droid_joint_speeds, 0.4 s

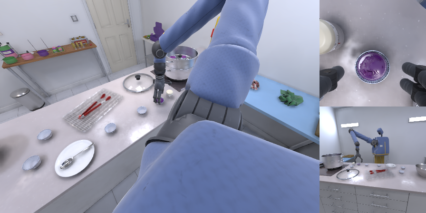R joints 5 120 -37 131 -48 4 21, 384 -637 74, 0 0 -100, -18 98 0, 98, tips 0 -61 177, 15 60 178, -15 60 178. Torso joints 750. Base. Head -62 48. Camera 89 -79 664, 31 -59 -75, -88 -47 0

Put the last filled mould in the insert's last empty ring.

[-0.03, -0.05, 0.01, -0.02, 0.00, -0.04, -0.01, 0.42, 0.000, 0.013, 0.000, 0.000, -0.014, 0.001, 0.000, -0.014, -0.001, 0.000, 0.000, 0.000, 0.000, 0.00, 0.00]
